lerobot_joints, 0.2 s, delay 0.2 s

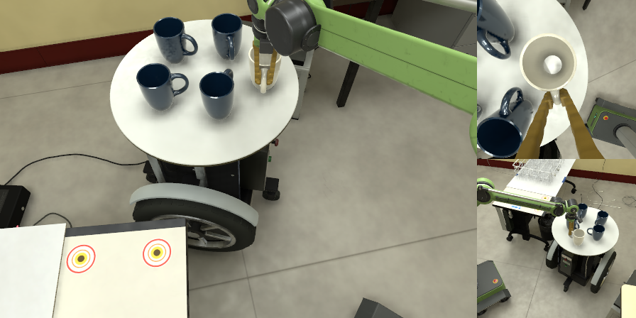R joints 25 50 111 0 88 -145, 879 -394 844, 1 -2 -100, -87 -50 0, 10. Torso joints 125. Camera 546 218 1608, 29 -41 -86, -83 -55 -1
{"j1.pos": 25.1, "j2.pos": 50.1, "j3.pos": 110.5, "j4.pos": -0.5, "j5.pos": 87.9, "j6.pos": -144.9, "grip.pos": 11, "t1.pos": 125.5}

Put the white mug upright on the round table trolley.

{"j1.pos": 25.3, "j2.pos": 50.1, "j3.pos": 110.8, "j4.pos": 0.0, "j5.pos": 87.9, "j6.pos": -145.1, "grip.pos": 42, "t1.pos": 125.4}
